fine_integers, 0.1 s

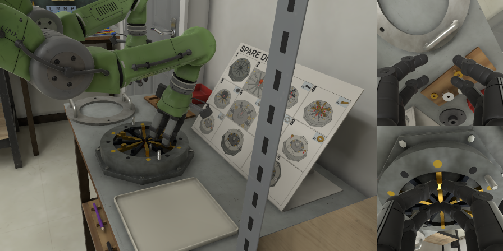R 445 33 64, -23 17 -96, -63 -78 1, 2, tips 19 -9 146, 18 9 146, -18 5 145, -18 -5 145. L 442 370 109, 0 -1 -100, 51 86 0, 35, tips 18 26 147, 18 -25 147, -18 -25 147, -18 25 147. Base. Camera 257 -685 472, 30 84 -44, 95 -31 6
44524,3285,6409,-28520,10093,4253,187,1859,-935,14580,1842,852,14569,-1842,496,14539,-1842,-493,14508,44212,36956,10870,8281,30255,-82,3498,1813,2557,14679,1842,-2541,14676,-1842,-2525,14669,-1842,2528,14668,0,0,0

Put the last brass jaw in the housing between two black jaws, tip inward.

44539,3288,6412,-28522,10096,4257,0,1859,-1035,14580,1842,952,14569,-1842,596,14539,-1842,-593,14508,47053,36089,10278,7264,30121,-154,4848,1813,3212,14678,1842,-3281,14675,-1842,-3199,14668,-1842,3271,14665,17,10,0
